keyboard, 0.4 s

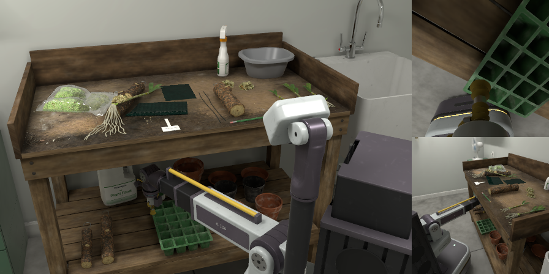R -227 1083 1400, 0 100 -1, 49 1 87, 40. Camera 1242, 0 46 89, 100 1 0

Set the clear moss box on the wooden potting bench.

> a9 f15 w97
